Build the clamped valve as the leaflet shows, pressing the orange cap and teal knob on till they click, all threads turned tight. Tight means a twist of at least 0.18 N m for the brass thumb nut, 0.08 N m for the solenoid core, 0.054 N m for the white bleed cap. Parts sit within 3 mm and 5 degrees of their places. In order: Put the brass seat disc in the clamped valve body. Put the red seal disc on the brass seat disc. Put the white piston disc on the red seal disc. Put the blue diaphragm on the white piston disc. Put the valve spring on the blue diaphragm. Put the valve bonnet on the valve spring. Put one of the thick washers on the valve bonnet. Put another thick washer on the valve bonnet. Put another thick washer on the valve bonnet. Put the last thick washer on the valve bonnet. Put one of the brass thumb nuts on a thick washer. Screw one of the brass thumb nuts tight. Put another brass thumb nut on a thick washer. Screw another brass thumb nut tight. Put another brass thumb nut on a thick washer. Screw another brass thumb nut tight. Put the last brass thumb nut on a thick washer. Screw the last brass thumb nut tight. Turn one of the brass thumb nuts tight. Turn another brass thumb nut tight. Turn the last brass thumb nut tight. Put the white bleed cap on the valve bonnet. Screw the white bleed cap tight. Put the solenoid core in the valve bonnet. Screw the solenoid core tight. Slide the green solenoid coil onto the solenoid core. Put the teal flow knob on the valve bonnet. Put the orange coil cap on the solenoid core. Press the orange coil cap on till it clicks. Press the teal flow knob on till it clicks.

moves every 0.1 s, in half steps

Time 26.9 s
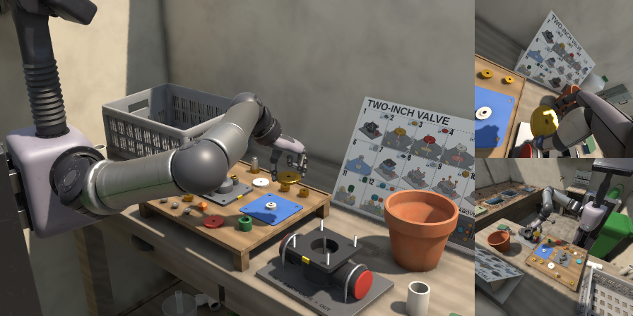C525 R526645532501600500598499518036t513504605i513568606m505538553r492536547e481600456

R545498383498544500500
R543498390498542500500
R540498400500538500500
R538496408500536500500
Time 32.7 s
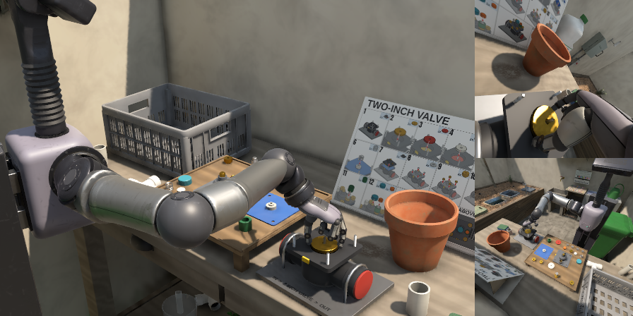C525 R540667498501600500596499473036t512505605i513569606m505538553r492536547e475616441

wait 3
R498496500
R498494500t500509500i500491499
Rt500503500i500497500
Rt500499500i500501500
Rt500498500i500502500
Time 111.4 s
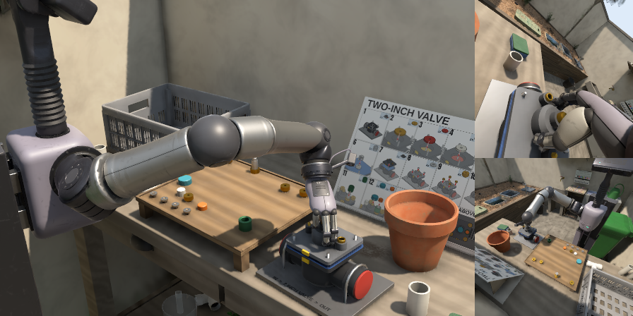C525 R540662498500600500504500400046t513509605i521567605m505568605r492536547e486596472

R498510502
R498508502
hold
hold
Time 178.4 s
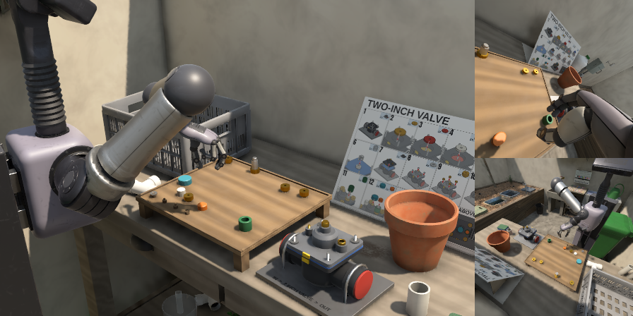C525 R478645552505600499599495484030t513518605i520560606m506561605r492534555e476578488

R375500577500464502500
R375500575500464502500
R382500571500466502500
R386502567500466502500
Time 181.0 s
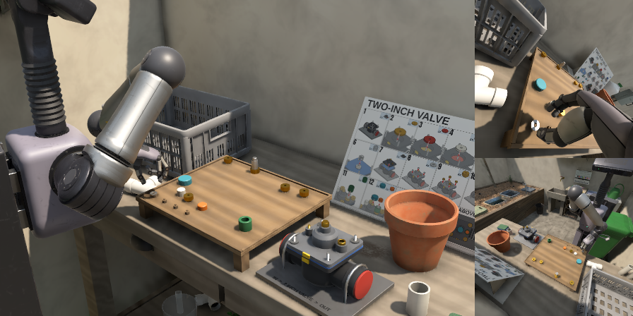C525 R438665575504600501597496525030t513518605i520560606m506561605r492534555e459579528

R500512498
R500522498
R500532500
R500534500
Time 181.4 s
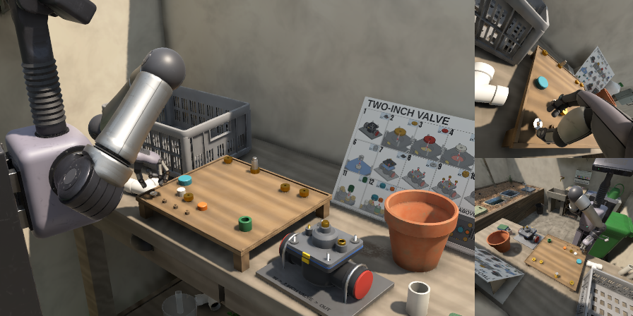C525 R438668575504600501597496525030t513518605i520560606m506561605r492534555e459580530

R500534500
R500530500
R500526500
R500520500
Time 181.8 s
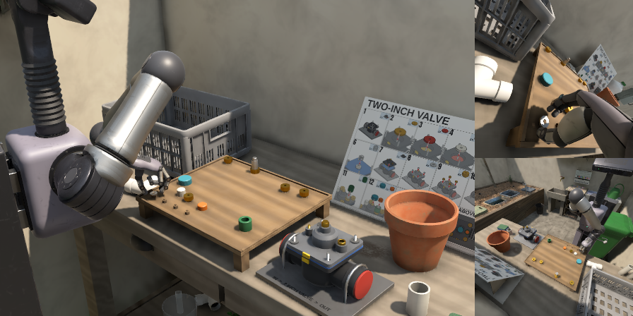C525 R438673575504600501597496525030t513518605i520560606m506561605r492534555e459582532

R500516500
R498512500
hold
hold
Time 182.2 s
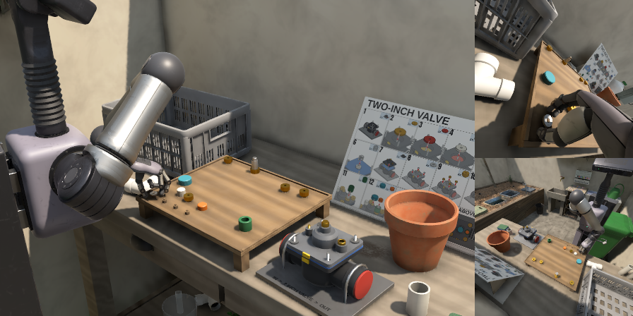C525 R438675575504600501597496525030t513518605i520560606m506561605r492534555e458583534

hold
Rt500506500i500495500m500496500
Ri500494500m500495500
Rt499506500i500494500m500495500
Rt499505500i500494500m500495500
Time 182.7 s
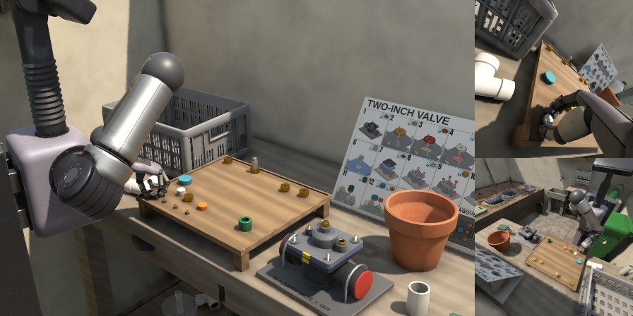C525 R438675575504600501597496525020t513523605i520555606m506556605r492534555e458583534

Rt500506500i500494500m500495500
Rt500506500i500494500m500495500
Rt500502499i499497499m500499499
Rt501507498i499496499m500498499r500500499
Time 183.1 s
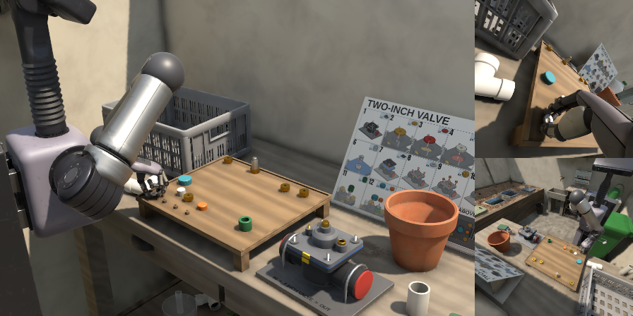C525 R438675575504600501597496525014t512525606i521551606m506553606r492534555e458583534

R500500500i499497498r500500498
Ri499497499
Rr500500498
Rr500500498
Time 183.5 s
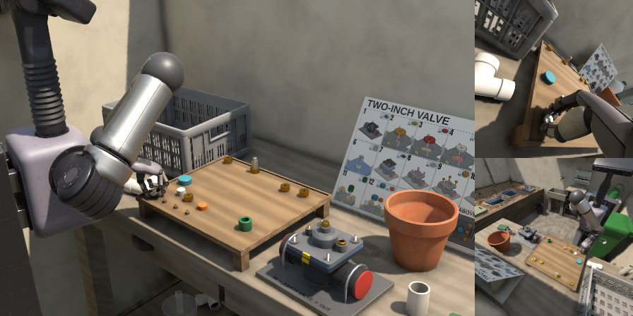C525 R438675575504600501597496525014t512526605i520551606m506553605r492534553e458583534

hold
hold
R500494500r500501498
R500488500
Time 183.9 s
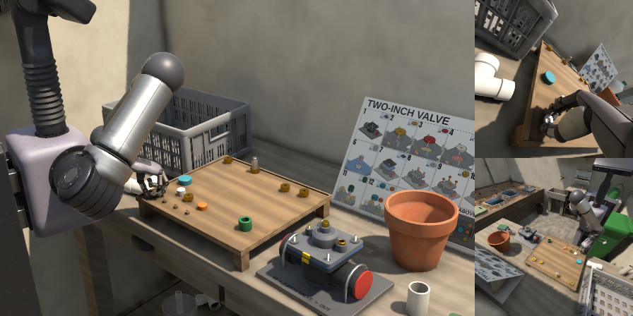C525 R438675575504600501597496525014t512526605i520551606m506553605r492534551e458583534

R500478500
R500470500
R500460500
R500450500
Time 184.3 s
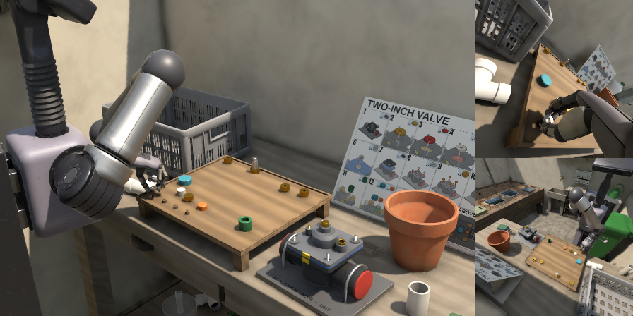C525 R438670575504600501597496525014t512526605i520551606m506553605r492535550e459581531

R500432500
R500416498
R509394490500504500500
R521384477500508500500
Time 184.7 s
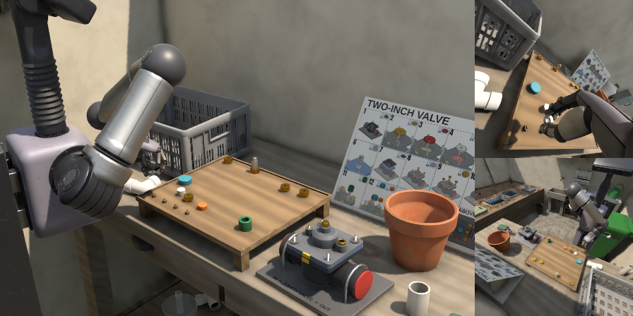C525 R439657575504600501597496524014t512526605i520551606m506553605r492535550e460577525

R549398453500516500500
R574428428500522500500
R594460409500528500500
R604482400500532500500
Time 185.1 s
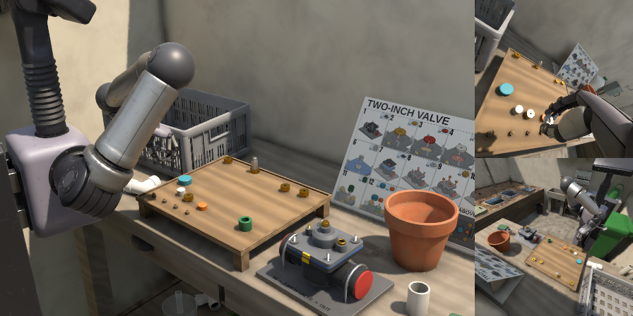C525 R450646564504600501599496513014t512526605i520551606m506553605r492535550e466572508

R608494396500534500500e554520375
R608498396500534500500
R608500396500534500500
R608500396498534500500
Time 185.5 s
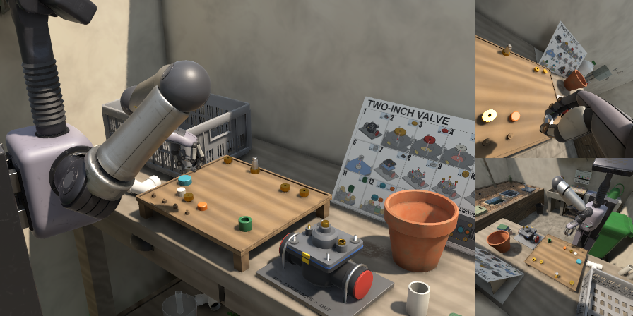C525 R468646548504600501600497494014t512526605i520551606m506553605r492535550e474576489

R608502396498534500500
R608502396498534500500
R608502396500534500500
R608500396498534500500
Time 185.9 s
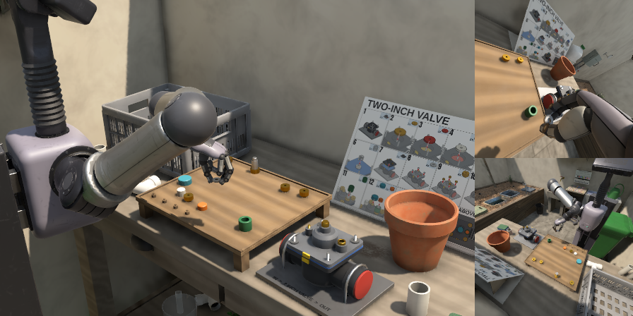C525 R485646532503600500597497477014t512526605i520551606m506553605r492535550e477584468

R608500396498534498500
R608500396498534498500e492580401
R608500396498534498500
R608500396498534500500
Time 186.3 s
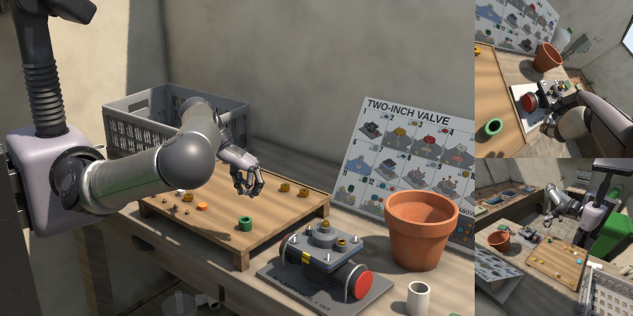C525 R502646516503600499591497460014t512526605i520551606m506553605r492535550e476596452

R608500396498534500500
R608500398500532498500
R604498402500532498500
R600498406498530498500
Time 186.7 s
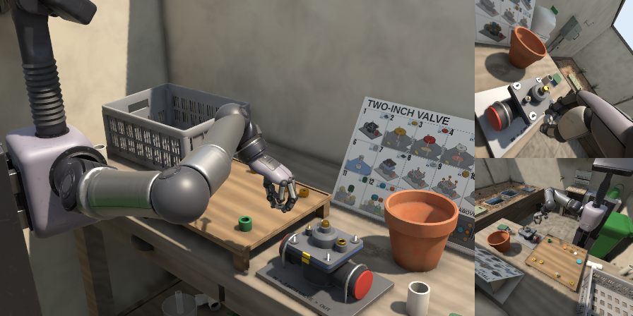C525 R519646501502600499583498444014t512526605i520551606m506553605r492535550e474606443

R593498413498528498500t500506498m499497499
R587500419498526498500
R578508429498524498500
R568516436498522498500
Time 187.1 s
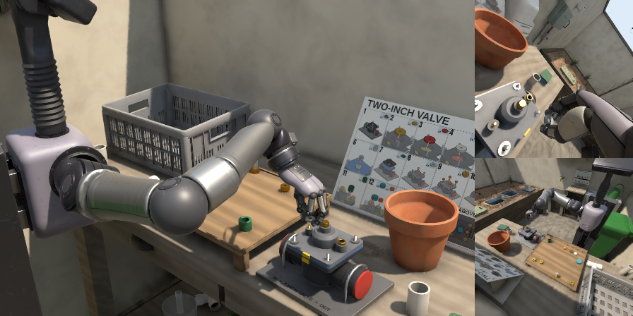C525 R532647488502600498575497433013t512526605i520551606m505553605r492535550e473610441

R555530449498518498500
R540542462500514500500
R523550477
R511552489
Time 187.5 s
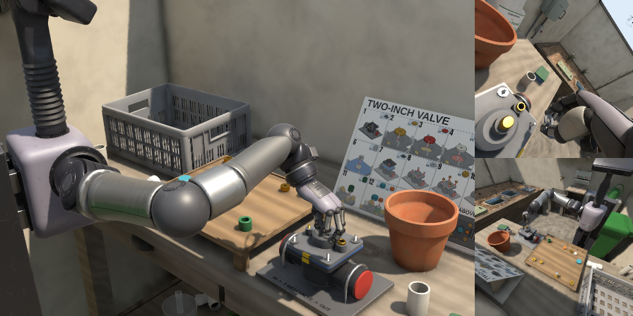C525 R539652482502600498570497428013t512526605i520551606m505553605r492535550e474611441

R502548496
R500540500
R498530502
R498522502
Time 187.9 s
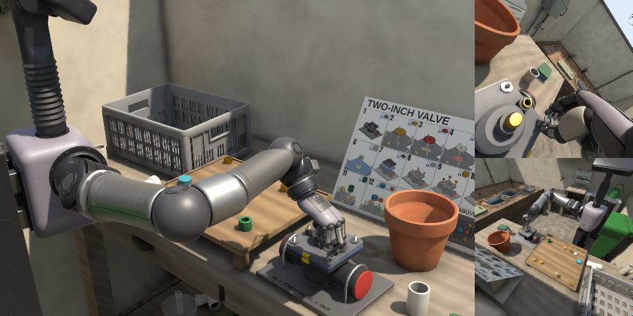C525 R539660482502600498569497428013t512526605i520551606m505553605r492535550e474613440

hold
hold
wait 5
R498498504
hold
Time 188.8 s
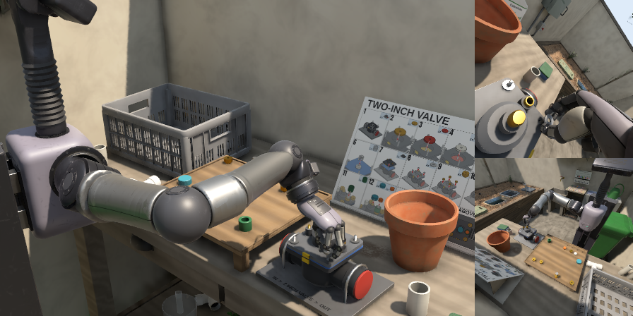C525 R539661482502600498569497428013t512526605i520551606m505553605r492535550e474613440

hold
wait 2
R500500504
R500500506
R500502506
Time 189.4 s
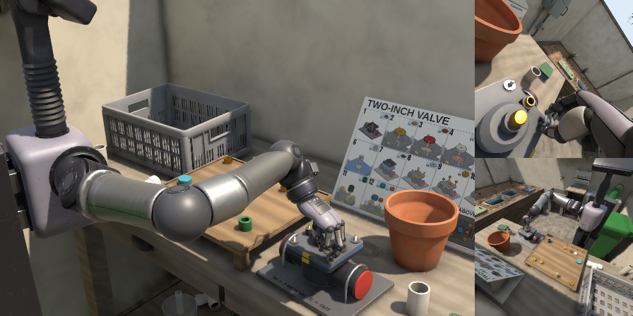C525 R539661482502600498569497428013t512526605i520551606m505553605r492535550e474613441

R500504504
R500506502
R498506502
R498506502
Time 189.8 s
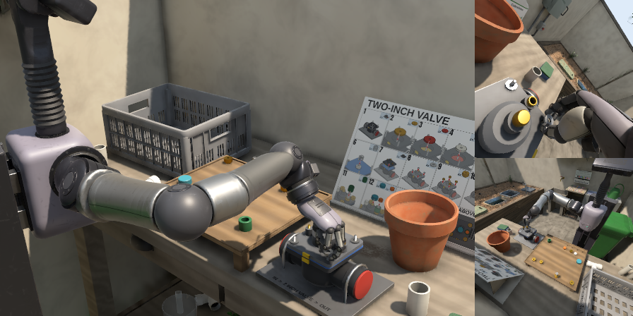C525 R539662483502600498569497428013t512526605i520551606m505553605r492535550e474613441

R498504502
hold
hold
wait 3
R498502502
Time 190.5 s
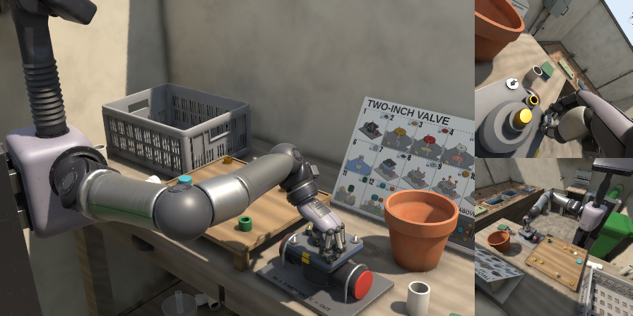C525 R539663483502600498569497428013t512526605i520551606m505553605r492535550e474613441

R498506502
R498508502
R500508502
hold
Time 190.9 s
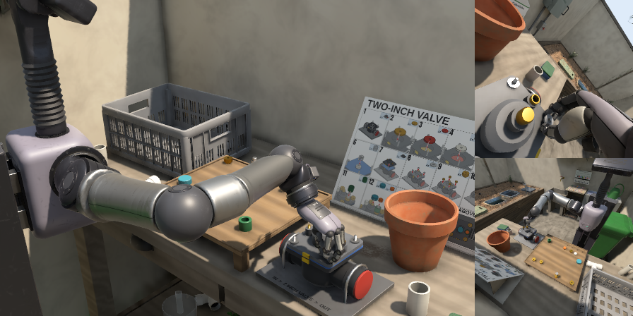C525 R539664483502600498569497428013t512526605i520551606m505553605r492535550e475613441

Rt500504499i500497499
Rt500501500i500499500m500499500
Rt500499500i500501500m500501500
Rt500498500i500503500m500502500
